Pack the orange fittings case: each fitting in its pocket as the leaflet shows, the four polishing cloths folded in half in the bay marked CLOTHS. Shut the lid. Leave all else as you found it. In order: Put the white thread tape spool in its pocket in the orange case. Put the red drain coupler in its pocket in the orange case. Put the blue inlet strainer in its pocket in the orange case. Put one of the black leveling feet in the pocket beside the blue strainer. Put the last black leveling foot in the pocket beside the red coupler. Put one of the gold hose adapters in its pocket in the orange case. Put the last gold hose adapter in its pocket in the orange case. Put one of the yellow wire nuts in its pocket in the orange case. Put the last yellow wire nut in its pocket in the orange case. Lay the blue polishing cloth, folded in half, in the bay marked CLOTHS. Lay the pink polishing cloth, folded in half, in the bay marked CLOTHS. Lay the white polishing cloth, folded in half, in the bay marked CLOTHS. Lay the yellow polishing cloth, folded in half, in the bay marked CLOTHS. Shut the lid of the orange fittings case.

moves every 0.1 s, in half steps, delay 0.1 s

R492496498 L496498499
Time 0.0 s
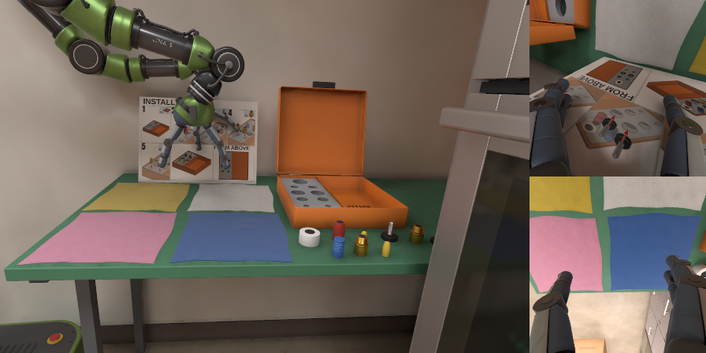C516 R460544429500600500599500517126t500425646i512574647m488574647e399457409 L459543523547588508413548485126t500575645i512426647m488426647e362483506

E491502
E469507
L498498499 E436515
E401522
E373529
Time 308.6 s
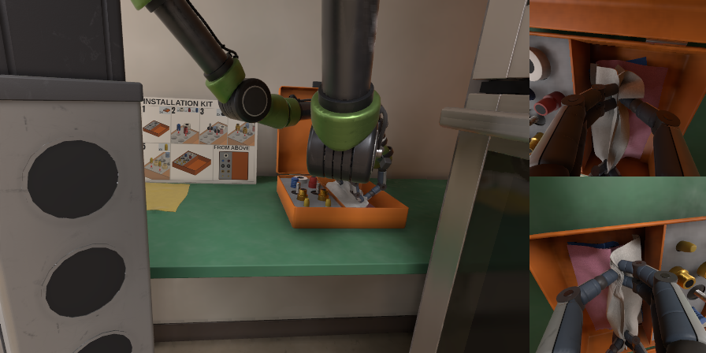C516 R573569451487599499401487490000t500492642i512509644m488508645e531521370 L568569493486599504598513511000t500511643i512493645m488494645e487507440

R526518500503500487500 L524516501503500487500
R522520502502500488500 L520518501502500488500
R520520501502500488500 L518518499502502488500
R517520501500500490500 L516518500500502490500
R516518500502500488500 L514516501500502490500
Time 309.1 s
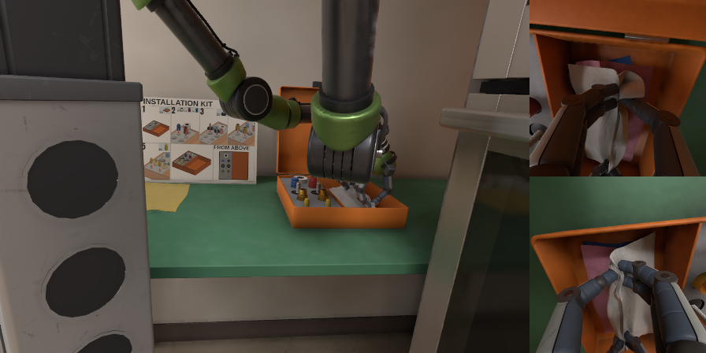C516 R578573452495600499401495489000t500492642i512509644m488508645e531521369 L573574494495600505599505511000t500511643i512493645m488494645e488506440

R513518500502500491500 L513516500502500491500i500510496
R510516500502500491500 L510514500502500491500
R506510499 L507508498
hold
L500500497
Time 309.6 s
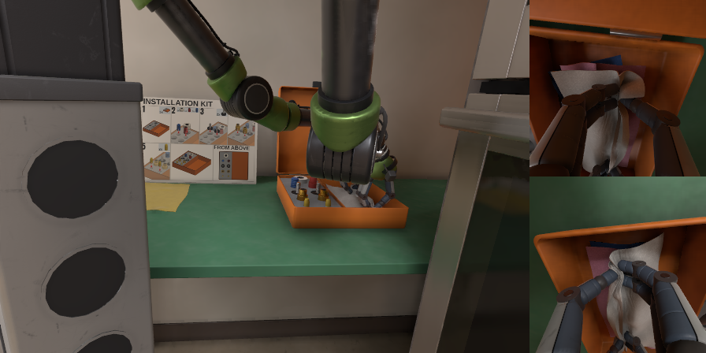C516 R580577452500600500401500489000t500492642i512508644m488508645e531521369 L576576494499600505599500510000t500511644i512494646m488494645e488506440

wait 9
Rt500505498i500495498m500495498 Lt500492496i500507497m500505497
Rt500496501i500504500m500504500 Lt500501500i500497500m500496500
Rt500487503i500512502m500512502 Lt500510502i500487501m500486501
Rt500485503i500514502m500514502 Lt500513502i500484501m500484502
Rt500488502i500514502 Lt500512502i500486501
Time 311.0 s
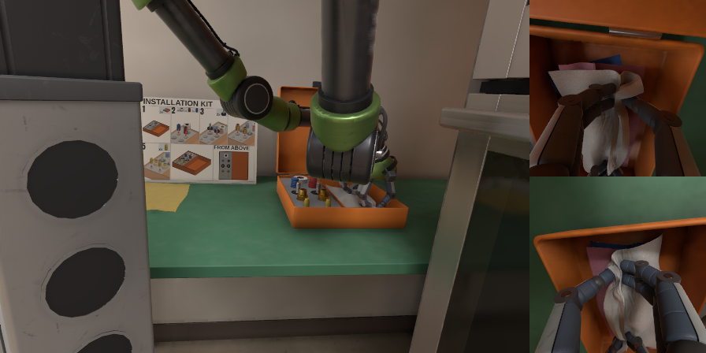C516 R580577452500600500401500489017t500482644i512516645m488516646e531521369 L576576494500600505599500510018t500519645i512484646m488484646e488506440

Rt500494501i500511502m500508501 Lt500506500i500493500
Ri500509501m500506500 Lt500502500m500497500
Rm500505500 Li500499500m500498500
R501500498 L495498496t500508500i500491500m500490500
R503498500t500501500i500501500m500501500 L492496494t500512500i500487500m500487500
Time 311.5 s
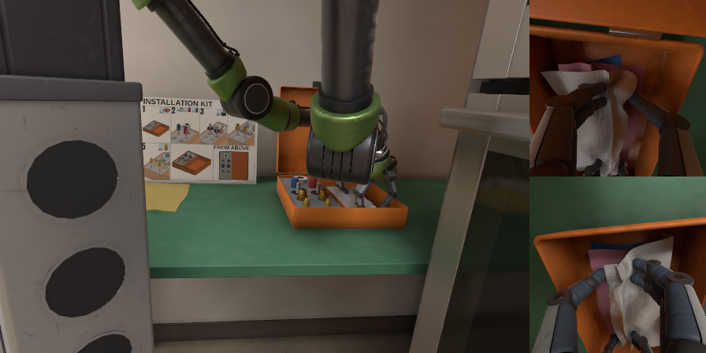C516 R580577452500600500401500489034t500476645i512528647m488525646e531521369 L576576494500600505599500510034t500526645i512475646m488476647e488506440

R503496500t500506498i500495499m500495499 L492496491i500489500m500487500
Rt500511497i500490498m500491498 L493496492m500490500
Rt500513495i500487497m500488497 Lm500493500
Rt500509497i500491498m500492498
Rt500502500i500496500m500496500
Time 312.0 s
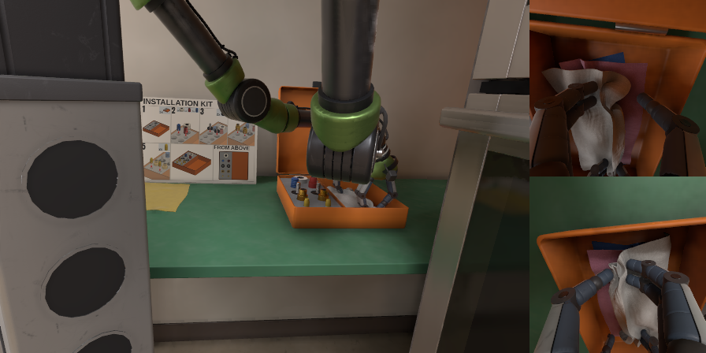C516 R581576452500600500401500490010t500489641i512517644m488515644e531521369 L575576493499600505599500510056t500536645i512465646m488462646e487507439

Rt500498502i500500501m500500501 Lm500499500
R501494498t500497503i500502502m500501502 L501494498
R506488499t500497502m500502501 L506488499m500501500
R510480500m500501501 L508480499
R516472500t500499501 L511472496m500502500
R517464501t500499501 L511464493m500502500
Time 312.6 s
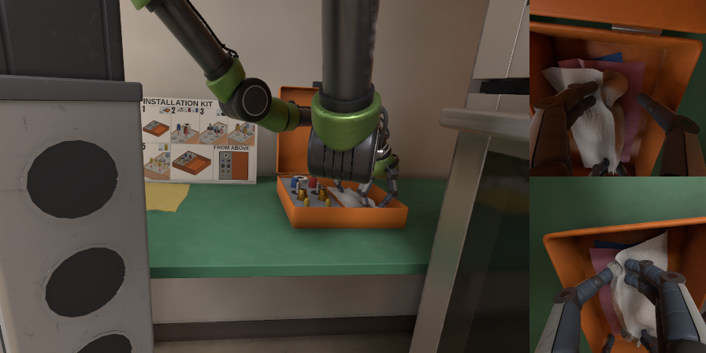C516 R582574452500600500401500490015t500485644i512518646m488516646e532521370 L576574493500600505599500510056t500536645i512465646m488462646e488506440

R520458501 L513458493497500500500m500502500
R517454501 L514454496
R514452498t500491501i500505501m500507501 L513450500497500500500
R505450497 L508448499497500500500
R498448496t500493500 L503448500496500499500
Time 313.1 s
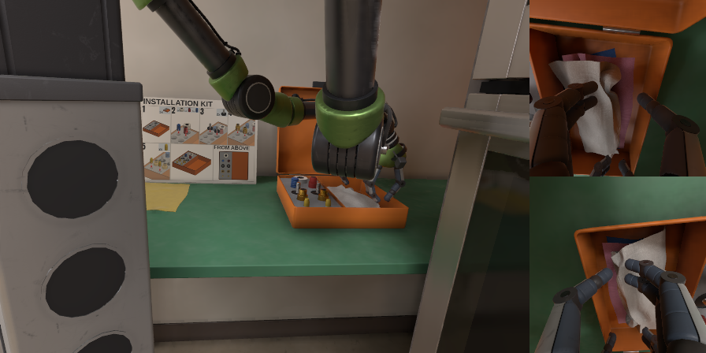C516 R586566452500600500401500490022t500480646i512520647m488519646e534519371 L579566492499600504599500510055t500536645i512465646m488464647e490504440

R491448495499500502500 L497448498
R487450494 L491450498
R482450494 L487450497497500500500
R477454490 L485454496
R473456489 L482456496497500500500
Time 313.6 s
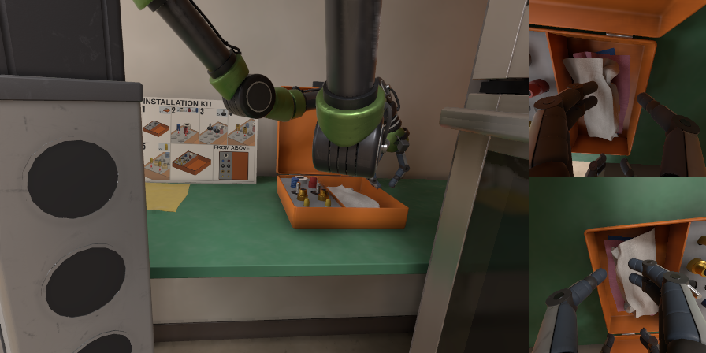C516 R584555452500600500401500489030t500476645i512523647m488523647e533519372 L578555492500600502599500510055t500536645i512465646m488464647e489505441

R472460488 L479460494
R470464489 L478462495
R470468489 L477468494
R476476491 L481476495
L488486496497500500500
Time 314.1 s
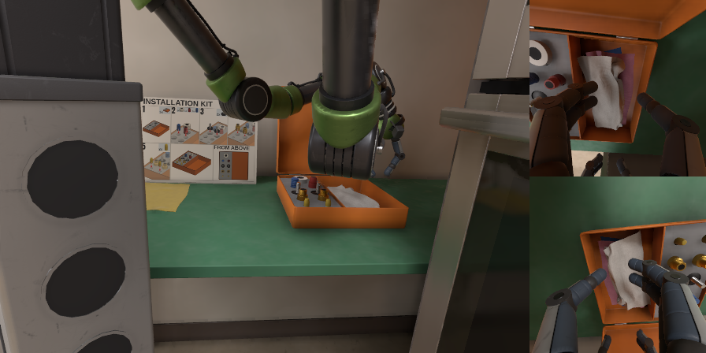C516 R578547450500600500401500489030t500476645i512523647m488523647e531520371 L574547492500600501599500510055t500536645i512465646m488464647e487507440

hold
hold
L498498499500500500500
L498498499
hold
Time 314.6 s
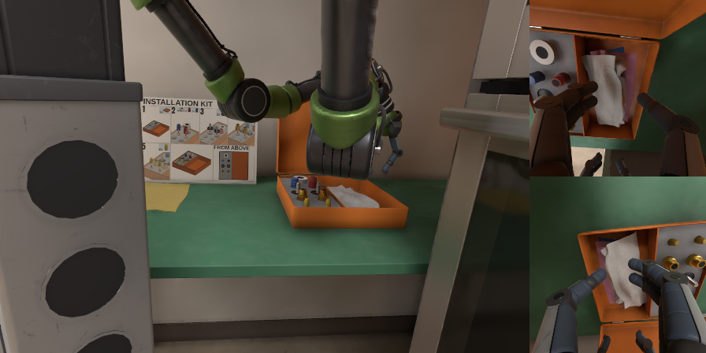C516 R577547449499600500401499489030t500476645i512523647m488523647e531520371 L574546491500600500599500510055t500536645i512465646m488464647e487507440

hold
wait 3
R485498496t500496500i500504500m500504500 L479498494t500504500i500496500m500497500
R471498495500498500500t500488500i500513500m500513500 L456498491500498500500
R457496494500496500500t500485500i500515500m500515500 L434498486500496500500i500497500
R448496495501494498500 L422496486500494500500
